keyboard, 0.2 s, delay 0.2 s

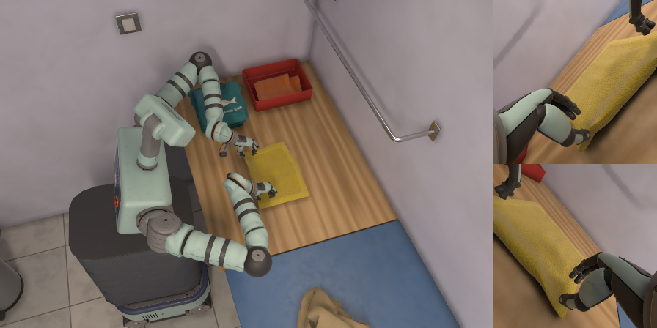R 64 1422 848, 11 99 4, 92 -11 36, 30, tips 12 18 104, 18 61 105, 3 61 105. L 2 1422 1049, 12 99 3, -97 12 -22, 28, tips 12 -19 105, 18 -60 106, 4 -60 105. Base. Camera 2265, 0 82 57, 100 0 0

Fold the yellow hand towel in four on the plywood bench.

R> d1 r9 w1 q1 j1 z10 thumb 0 -4 0 index 0 4 0 middle 0 4 0 L> d1 r9 w1 e1 z12 thumb 0 5 0 index 0 -5 0 middle 0 -5 0
